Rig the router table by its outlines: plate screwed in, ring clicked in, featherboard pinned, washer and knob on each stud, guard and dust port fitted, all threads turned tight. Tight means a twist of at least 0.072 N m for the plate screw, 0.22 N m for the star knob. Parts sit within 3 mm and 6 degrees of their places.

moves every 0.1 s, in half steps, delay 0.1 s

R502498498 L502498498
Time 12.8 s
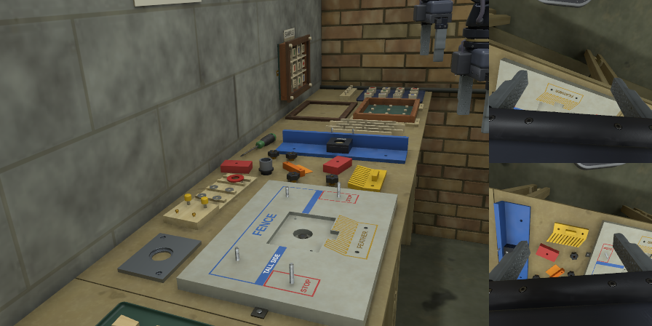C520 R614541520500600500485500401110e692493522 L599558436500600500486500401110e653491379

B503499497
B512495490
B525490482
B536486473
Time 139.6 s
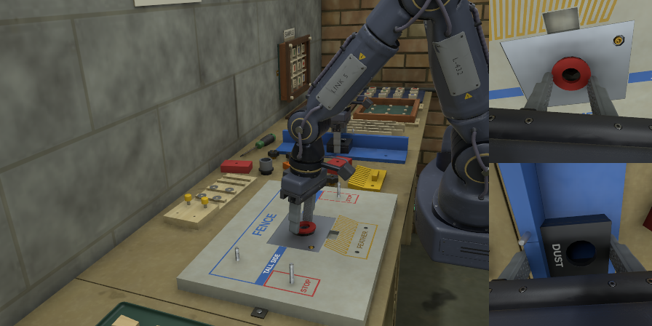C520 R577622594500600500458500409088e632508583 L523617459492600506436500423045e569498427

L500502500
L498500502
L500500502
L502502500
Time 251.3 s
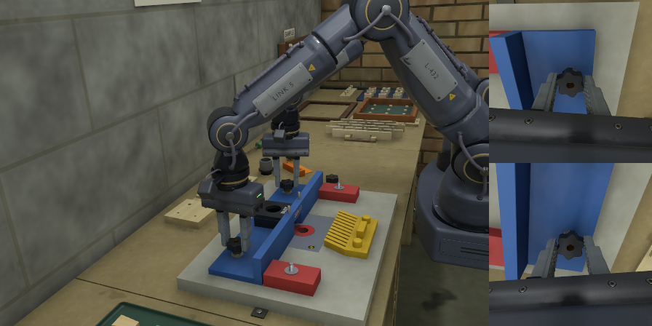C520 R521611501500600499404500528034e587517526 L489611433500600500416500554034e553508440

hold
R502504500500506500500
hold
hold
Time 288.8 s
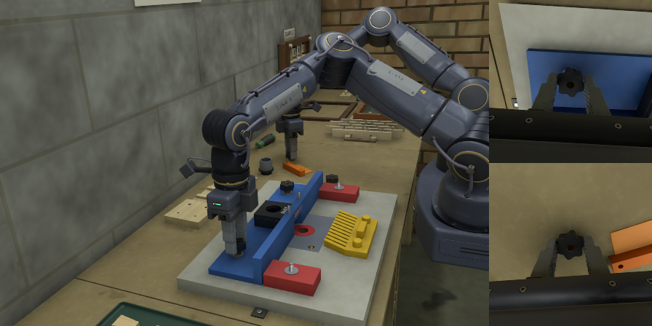C520 R534623583500600500522500402034e603526583 L489612433500600500554500584034e546533482

L502498500500616500500
L502498500502616500500
L502498500502616500500e505470470
L502498500500614500500
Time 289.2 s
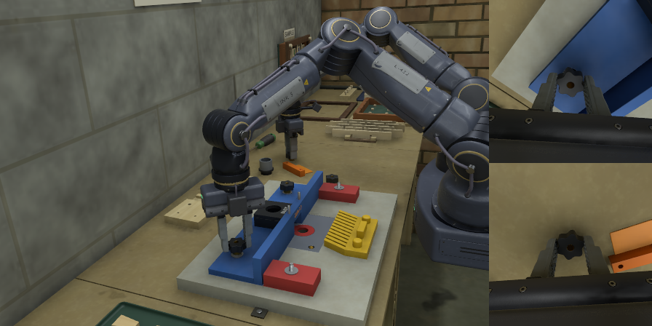C520 R534622583500600500522500402034e603526583 L489612433500600500599500512034e548526477

L502498500500616500500
L502498500502616500500e505474464
L502498500500616498500
L502498500500614500500
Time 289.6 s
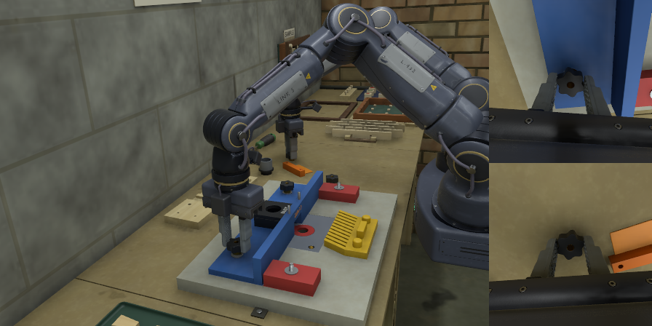C520 R534623583500600500522500402034e603526583 L489612433500600500573500432034e549519470

L504498500500616500500
L504498500500616500500e503482464
L504498500500616498500
L504498500500614498500
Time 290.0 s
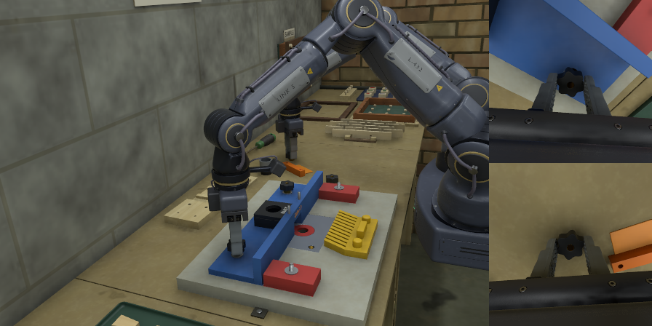C520 R534622583500600500522500402034e603526583 L489612433500600500494500400034e551514462

L502498500500614500500
L502498500500614500500e503490464
L502498500500616500500
L502498500500614500500
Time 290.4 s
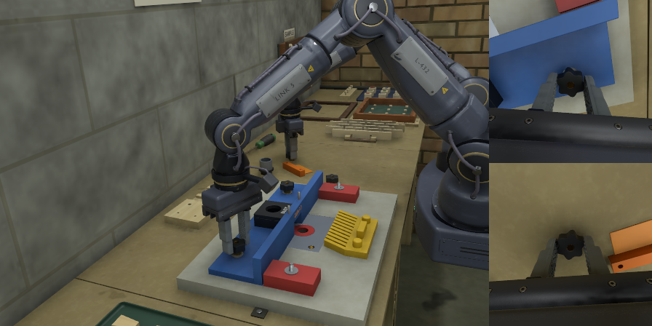C520 R534622583500600500522500402034e603526583 L489612433500600500420500440034e552510453

L502498500500616500500e503496464
L502498500500616500500
L502498500500618500500
L502498500500614500500
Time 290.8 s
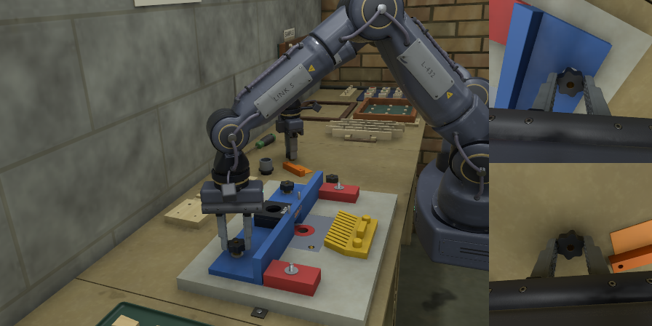C520 R534622583500600500522500402034e603526583 L489612433500600500403500522034e553509444

L502498500500608500500e498500474
L502498500500568500500
L502498500500524500500
L502498500500504500500
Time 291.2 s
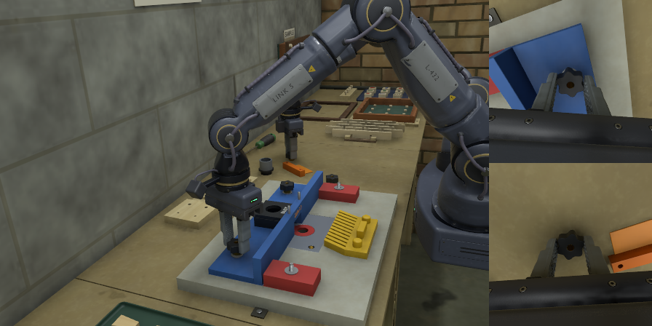C520 R534622583500600500522500402034e603526583 L489612433500600500434500575034e553508438

hold
L502498500500500500510
hold
hold
hold
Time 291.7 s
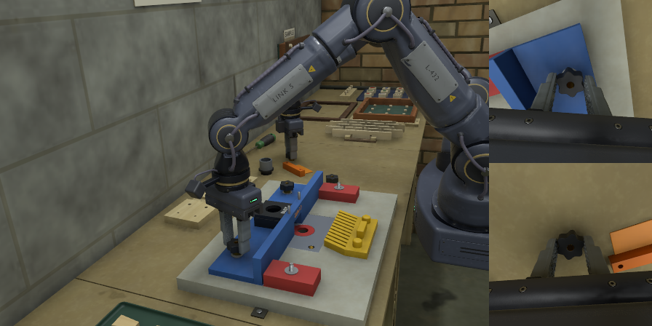C520 R534622583500600500522500402034e603526583 L489612433500600500434500575042e553508438

L502498500500492500500
L502498500500452500500
L502500500500408500500
L502500500500388500500
